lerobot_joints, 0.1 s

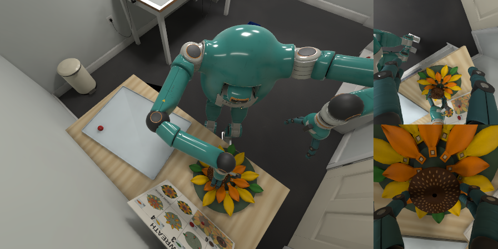R joints 96 42 -75 92 -95 85 -96, 496 -58 851, 0 0 -100, 97 -22 0, 98, tips 0 -60 146, 12 54 147, -12 55 147. L joints 120 86 -75 128 -64 93 90, 359 223 1059, 0 1 -100, 93 36 0, 126, tips 0 75 145, 12 -74 147, -12 -74 147. Torso joints 439. Base. Camera 651 -150 1711, -42 -10 -90, -13 99 -5
{"right_j1.pos": 95.6, "right_j2.pos": 41.8, "right_j3.pos": -74.6, "right_j4.pos": 92.3, "right_j5.pos": -95.2, "right_j6.pos": 85.1, "right_j7.pos": -96.2, "right_grip.pos": 77, "right_thumb_x.pos": 0.0, "right_thumb_y.pos": -60.3, "right_thumb_z.pos": 145.6, "right_index_x.pos": 11.5, "right_index_y.pos": 53.9, "right_index_z.pos": 146.7, "right_middle_x.pos": -11.5, "right_middle_y.pos": 54.7, "right_middle_z.pos": 146.8, "left_j1.pos": 119.7, "left_j2.pos": 86.1, "left_j3.pos": -74.9, "left_j4.pos": 127.6, "left_j5.pos": -63.7, "left_j6.pos": 93.1, "left_j7.pos": 90.3, "left_grip.pos": 100, "left_thumb_x.pos": 0.0, "left_thumb_y.pos": 75.1, "left_thumb_z.pos": 145.4, "left_index_x.pos": 11.5, "left_index_y.pos": -74.1, "left_index_z.pos": 146.5, "left_middle_x.pos": -11.5, "left_middle_y.pos": -74.1, "left_middle_z.pos": 146.5, "t1.pos": 438.6, "forward.pos": 0.0, "left.pos": 0.0, "turn_left.pos": 0.0}

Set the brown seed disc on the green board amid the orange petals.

{"right_j1.pos": 97.0, "right_j2.pos": 36.8, "right_j3.pos": -74.8, "right_j4.pos": 87.2, "right_j5.pos": -95.3, "right_j6.pos": 85.4, "right_j7.pos": -96.1, "right_grip.pos": 66, "right_thumb_x.pos": 0.0, "right_thumb_y.pos": -49.9, "right_thumb_z.pos": 146.6, "right_index_x.pos": 11.5, "right_index_y.pos": 45.0, "right_index_z.pos": 147.4, "right_middle_x.pos": -11.5, "right_middle_y.pos": 45.9, "right_middle_z.pos": 147.5, "left_j1.pos": 119.7, "left_j2.pos": 86.1, "left_j3.pos": -74.9, "left_j4.pos": 127.7, "left_j5.pos": -63.7, "left_j6.pos": 93.1, "left_j7.pos": 90.4, "left_grip.pos": 100, "left_thumb_x.pos": 0.0, "left_thumb_y.pos": 75.1, "left_thumb_z.pos": 145.4, "left_index_x.pos": 11.5, "left_index_y.pos": -74.1, "left_index_z.pos": 146.5, "left_middle_x.pos": -11.5, "left_middle_y.pos": -74.1, "left_middle_z.pos": 146.5, "t1.pos": 438.6, "forward.pos": 0.0, "left.pos": 0.1, "turn_left.pos": 0.0}
